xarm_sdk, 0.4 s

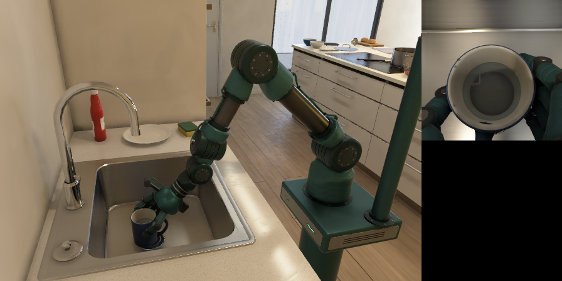R 684 22 804, 71 2 -70, 2 -100 -1, 70, tips 0 -46 147, 35 34 148, 12 42 148, -12 43 148, -35 38 148. Camera 693 867 1484, -23 -88 -42, -97 25 1
arm.set_servo_cartesian([684.1, 21.8, 804.3, -179.3, -45.2, 0.3])
arm.set_gripper_position(472)
arm.move_thumb(0.0, -45.6, 147.2)
arm.move_index(34.5, 34.5, 147.8)
arm.move_middle(11.5, 42.2, 148.1)
arm.move_ring(-11.5, 43.2, 148.0)
arm.move_little(-34.5, 37.9, 147.8)

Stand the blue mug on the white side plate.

arm.set_servo_cartesian([684.2, 20.8, 817.6, -179.5, -45.3, 0.5])
arm.set_gripper_position(375)
arm.move_thumb(0.0, -19.3, 144.7)
arm.move_index(34.5, 21.3, 145.7)
arm.move_middle(11.5, 28.8, 146.8)
arm.move_ring(-11.5, 29.7, 146.9)
arm.move_little(-34.5, 24.4, 145.9)
